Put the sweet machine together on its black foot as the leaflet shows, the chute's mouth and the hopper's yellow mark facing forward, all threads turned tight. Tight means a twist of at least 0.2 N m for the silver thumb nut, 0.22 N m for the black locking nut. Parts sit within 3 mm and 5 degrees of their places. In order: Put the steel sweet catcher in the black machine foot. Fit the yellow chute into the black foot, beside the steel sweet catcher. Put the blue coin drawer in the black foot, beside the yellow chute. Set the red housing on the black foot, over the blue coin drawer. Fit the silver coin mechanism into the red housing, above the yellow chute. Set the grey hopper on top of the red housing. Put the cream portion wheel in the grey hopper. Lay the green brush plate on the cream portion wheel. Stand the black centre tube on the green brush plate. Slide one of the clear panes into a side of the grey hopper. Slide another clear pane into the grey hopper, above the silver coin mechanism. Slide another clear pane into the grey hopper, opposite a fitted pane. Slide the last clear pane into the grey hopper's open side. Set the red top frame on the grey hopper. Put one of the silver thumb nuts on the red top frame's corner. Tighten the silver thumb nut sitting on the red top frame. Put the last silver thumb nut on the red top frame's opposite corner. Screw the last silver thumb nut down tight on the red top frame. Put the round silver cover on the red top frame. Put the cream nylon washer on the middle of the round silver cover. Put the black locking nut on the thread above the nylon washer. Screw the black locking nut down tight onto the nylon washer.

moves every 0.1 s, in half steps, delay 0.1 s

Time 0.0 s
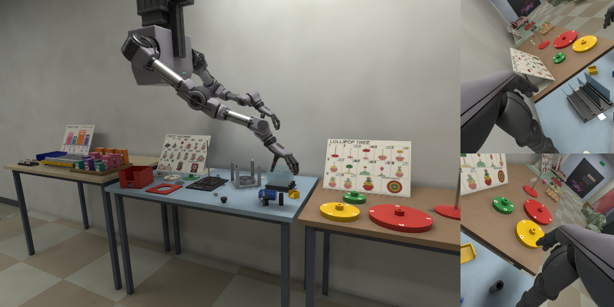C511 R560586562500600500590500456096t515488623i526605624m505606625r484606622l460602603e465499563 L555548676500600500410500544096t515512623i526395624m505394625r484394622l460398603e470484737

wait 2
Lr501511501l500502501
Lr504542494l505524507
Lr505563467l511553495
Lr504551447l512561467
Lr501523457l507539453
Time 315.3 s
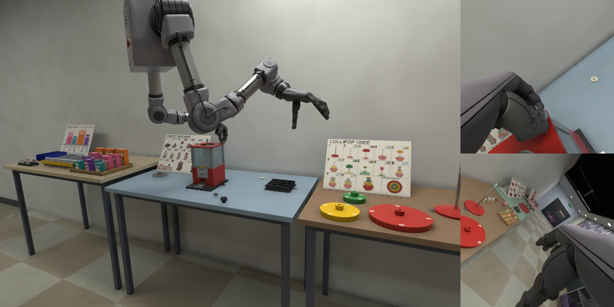C511 R571523498520592467590470469096t515488623i526605624m505606625r484606622l460602603e479516474 L484565675499600501446500416015t517470624i522439625m505440624r489460564l473462557e402515611

L500498502500546500500i499515494m500513494r500500497l500500498
L500498502500546500500t499470488i499516494l500500498
L500498502498546500500t497470488r500500497l500500498
L502498502498544500500t495471488r500499497l500500498
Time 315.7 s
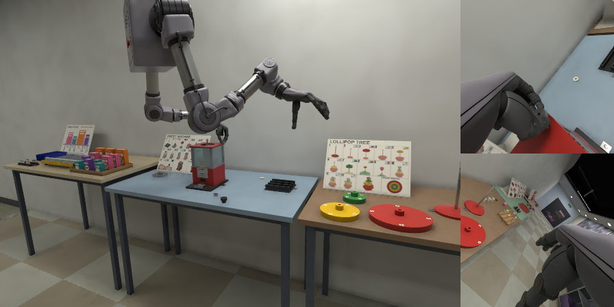C511 R571523498520592467590470469096t515488623i526605624m505606625r484606622l460602603e479516474 L484565675499600501422500438014t522469624i522439625m505442624r489460560l473462555e396511617

L502498502500534498500
L500500500500494500500t493471488r500499498l500499498
hold
Lt492471488m500511495r500499498l500499498
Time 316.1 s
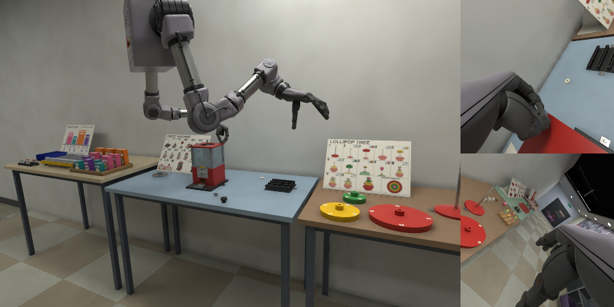C511 R571523498520592467590469469096t515488623i526605624m505606625r484606622l460602603e478516474 L484565675499600500419500441014t520469624i522439625m505441624r488459557l473461552e395511619

L500500502500502500500
hold
Lt492471488r500499499l500499499
L502500500500508500500
L502498498500516500500
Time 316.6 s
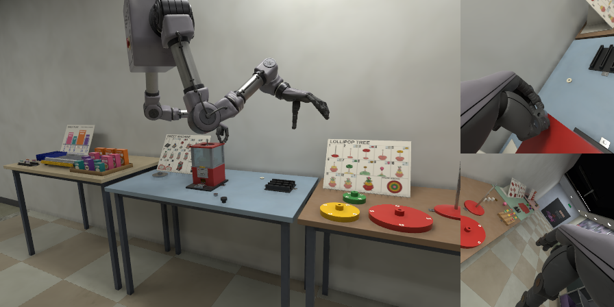C511 R571523498520592467590470469096t515488623i526605624m505606625r484606622l460602603e478516474 L484565675499600500418500442014t519469624i522439625m505441625r488457555l472460551e395511619

L502498498500514500500t492472489i499516494l500499500
hold
hold
Lt493473488i499512495
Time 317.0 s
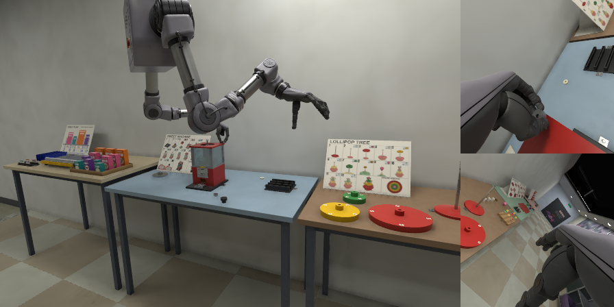C511 R571523498520592467590469469096t515488623i526605624m505606625r484606622l460602603e478516474 L484565674500600500415500447014t517469624i522441625m505439625r488457555l472460551e395510620

Lt497479492i499509496m500511495
Lt497492498i500504499m500504498
Lt500501500i500499500m500501500
Lm500499500
Lt499500500
Lt499500500i500499500m500499500
Lt499502500i500498500m500498500
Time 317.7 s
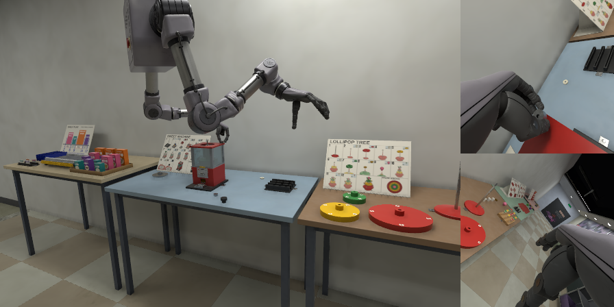C511 R571523498520592467590470469096t515488623i526605624m505606625r484606622l460602603e478516474 L484565675500600500415500447019t518472624i522439625m505437626r488457555l472460551e394510620

Lt498505500i501493500m500493500r500501503l500501502
Lt497508500i501489500m500491500r500502506l500501504
Lt497505500i501492500m500494500r500502508l500501504
Lt498501500r500502506l500501505
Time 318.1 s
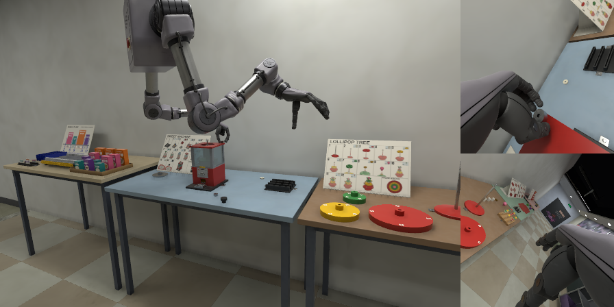C511 R571523498520592467590470469096t515488623i526605624m505606625r484606622l460602603e478516474 L484565675500600500415500448035t516479625i523429625m505429626r489459561l472461554e394510620

Lr500501504l500501504
L500498498r500500503l500501504
L501482490l500501502
L503464480
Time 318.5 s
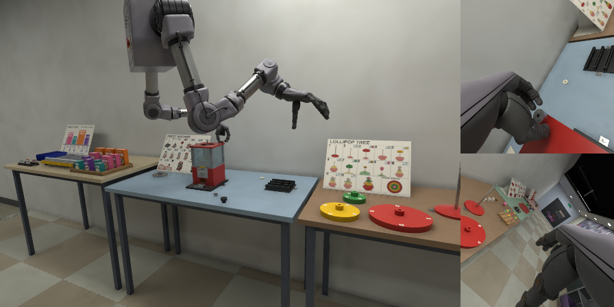C511 R571523498520592467590470469096t515488623i526605624m505606625r484606622l460602603e478516474 L484563674500600500415500448034t515478624i523428625m505429626r489460566l473462559e394510620

L502464468
L501476460
L502488470
hold
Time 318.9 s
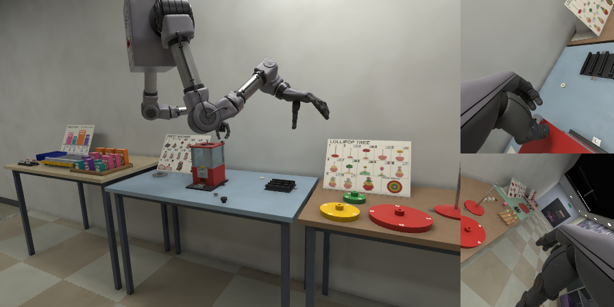C511 R571523498520592467590470469096t515488623i526605624m505606625r484606622l460602603e478516474 L485558667500600500415500447034t515478624i523428625m505429626r489460566l473462559e392511617

hold
L500500500
hold
hold
L514518486500508500500t500502500i500498501m500497500
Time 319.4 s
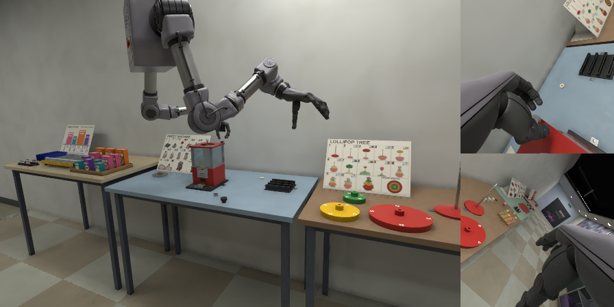C511 R571523498520592467590470469096t515488623i526605624m505606625r484606622l460602603e478516474 L485558667500600500415500448034t515478624i523428625m505429626r489460566l473462559e392511616

L529538467500516500500
L545556450500522500500t500502500i500499500m500498500
L552566442500524500500
L557576435500528500500
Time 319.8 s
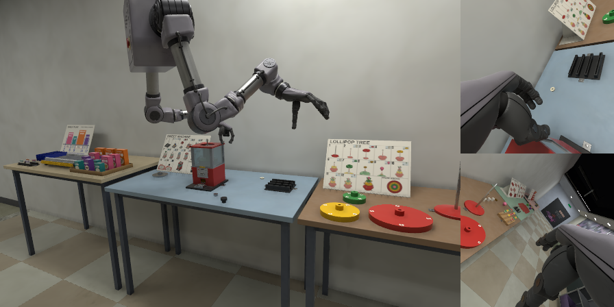C511 R571523498520592467590469469096t515488623i526605624m505606625r484606622l460602603e478516474 L493568658499600500408500460038t515479624i523427625m505426626r489460566l473462559e402516607

L556578431500530500500
L548576430500530498500
L536580424500530498500
L515580421500530500500
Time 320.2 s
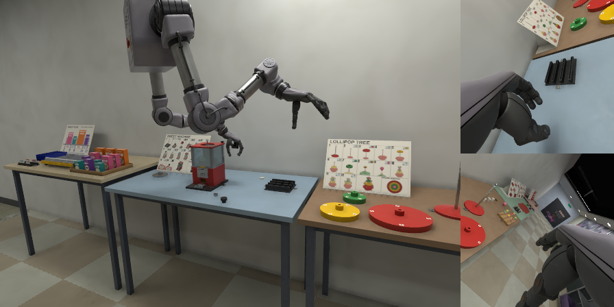C511 R571523498520592467590469469096t515488623i526605624m505606625r484606622l460602603e478516474 L504588640500600501401500485038t515480624i523427625m505426626r489460566l473462559e414519596

L495580417500530500500
L481578417498530500500
L473576418498530500500
L474572422500528500500
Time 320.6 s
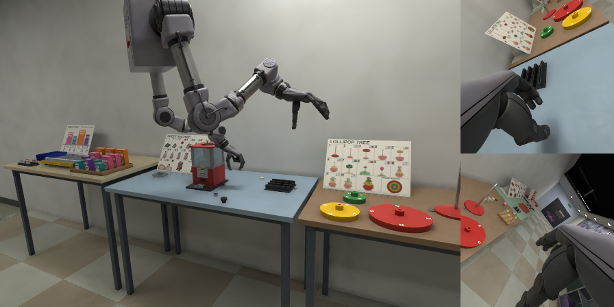C511 R571523498520592467590469469096t515488623i526605624m505606625r484606622l460602603e478516474 L501602625500600500400500504038t515480624i523427625m505426626r489460566l473462559e416519588

L475566428500524500500
L479552443500520500500
L483538457500514500500
L491520477498508500500
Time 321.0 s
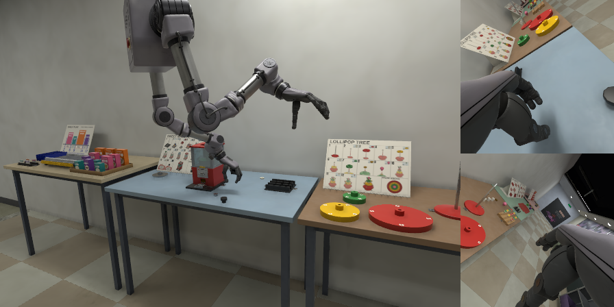C511 R571523498520592467590470469096t515488623i526605624m505606625r484606622l460602603e478516474 L496614611500600500402500520038t515480624i523427625m505426626r489460566l473462559e417519584

hold
hold
hold
B500500501
B500496508
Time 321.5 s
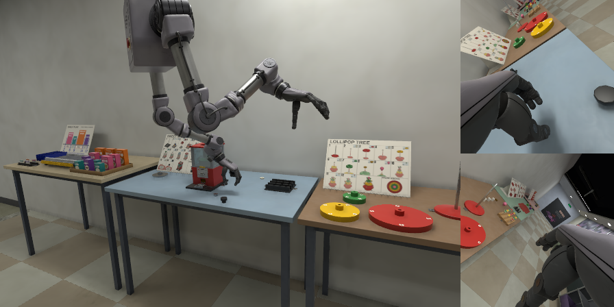C511 R571523498520592467590470469096t515488623i526605624m505606625r484606622l460602603e479516474 L496614611500600500402500520038t515480624i523427625m505426626r489460566l473462559e417519584

B501489520
B503480535
B504473549
B505467560
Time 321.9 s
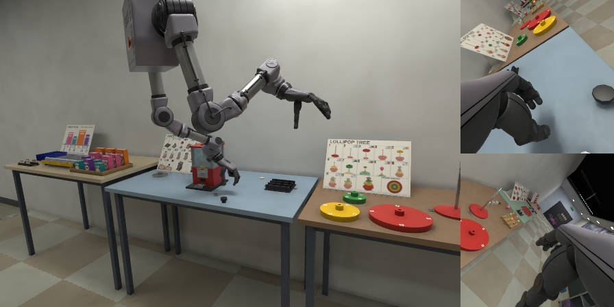C511 R576523504522592468592469476096t515488623i526605624m505606625r484606622l460602603e487516473 L493614611500600500401500513038t515480624i523427625m505426626r489460566l473462559e416519577

B506463569
B507462572
B507461573
B507462571
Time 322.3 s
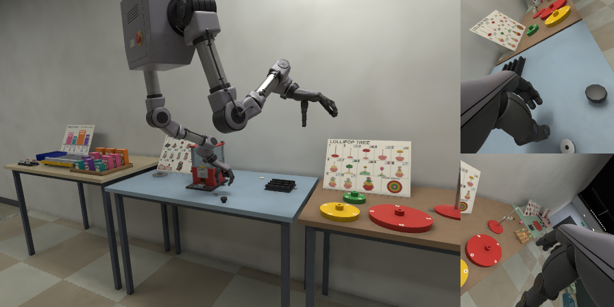C511 R589523525529592474595469498096t515488623i526605624m505606625r484606622l460602603e508516474 L483614610500600500401500490038t515480624i523427625m505426626r489460566l473462559e416519561

B506464566
L500500502502500500500 B505470557
B504475548
L500500500 B503482535
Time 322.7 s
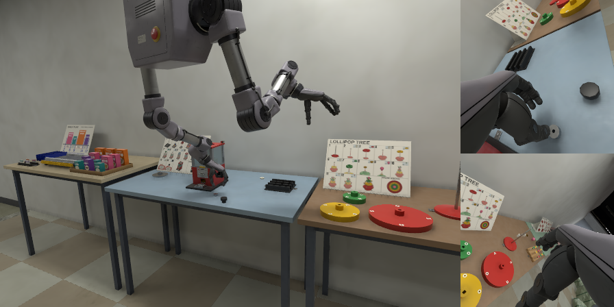C511 R596523542533592479594469514096t515488623i526605624m505606625r484606622l460602603e525516478 L476614607500600500404500473038t515480624i523427625m505426626r489460566l473462559e419519547

B501489520
hold
hold
hold
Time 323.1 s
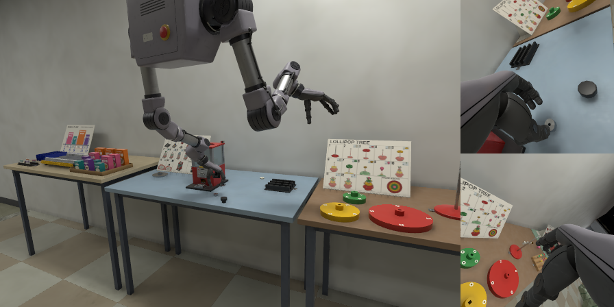C511 R596523546534592481594470518096t515488623i526605624m505606625r484606622l460602603e528516479 L475614607500600500405500469038t515480624i523427625m505426626r489460566l473462559e420519544

hold
hold
L497516506500498500500
L495534509
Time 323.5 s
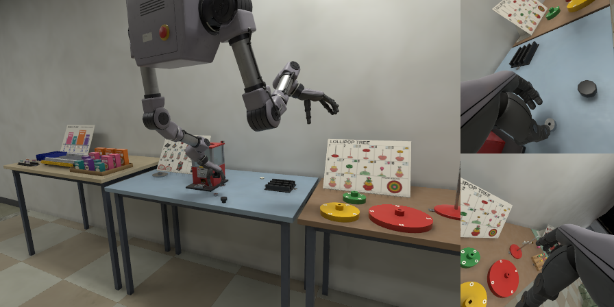C511 R596523546534592481594470518096t515488623i526605624m505606625r484606622l460602603e528516479 L475617607500600500405500469038t515480624i523427625m505426626r489460566l473462559e420519545

L497544510
L499546504
L500544500
L500538500
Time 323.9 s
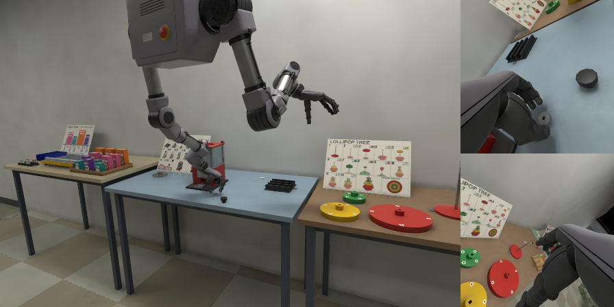C511 R597523546534592481594469518096t515488623i526605624m505606625r484606622l460602603e528516479 L474625608500600500405500469038t515480624i523427625m505426626r489460566l473462559e425518554

L500522500
hold
hold
hold
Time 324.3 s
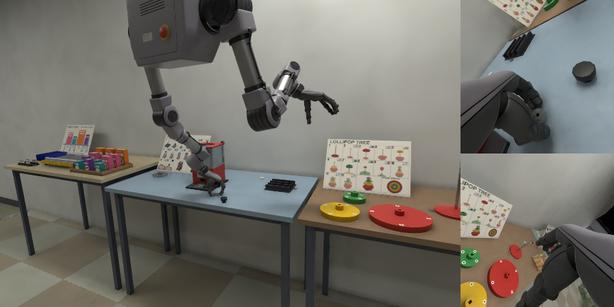C511 R596523546534592481594470518096t515488623i526605624m505606625r484606622l460602603e528516479 L474628608500600500405500469038t515480624i523427625m505426626r489460566l473462559e427517557

hold
Lt500496500i500503500m500504500
Lt500494500i500505500m500506500
Lm500506500
Lt500495500i500505500m500506500
Lt500496500i500505500m500506500
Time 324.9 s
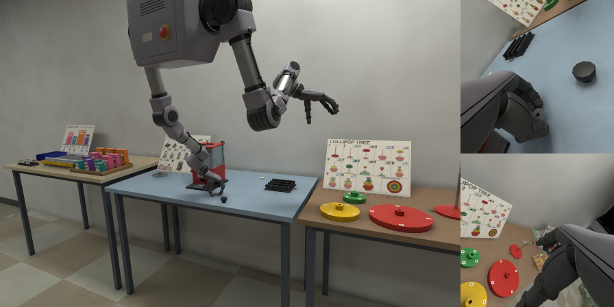C511 R596523546534592481594470518096t515488623i526605624m505606625r484606622l460602603e528516479 L474628608500600500405500469027t515474624i522431625m505432626r489460566l473462559e427517557

Lt500496500i500505500m500506500
Lt500495500i500505500m500506500
Lt500501500i500505500m500501499
Li500505500
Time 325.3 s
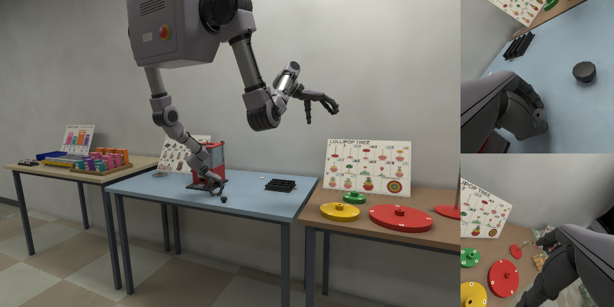C511 R597523546534592481594470518096t515488623i526605624m505606625r484606622l460602603e528516479 L475628608500600500405500469019t515471625i522437625m505437626r489460566l473462559e427517557

Lt501493498i500502499m500504498
Lt501485497i500503499m500507498r500500497l500500498
Lt501486497i500502499
L499484504500496500500t501487497i500504499m500507498r500500497l500500497
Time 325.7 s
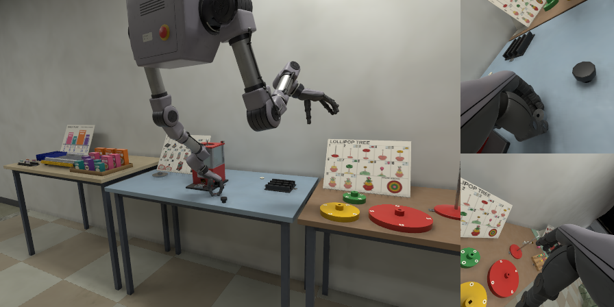C511 R596523546534592481594470518096t515488623i526605624m505606625r484606622l460602603e528516479 L474628608500600500405500469017t515470625i522438625m505438626r489460565l473462558e427517557

L495454505500490500500t501487496i500505498m500508497r500500497
L488420511500478500500l500500498
L483394520500464500500t501486496i500506498m500509496r500500497l500500498
L482378528500454500500t501484495i499507498m500510496r500500497l500500498
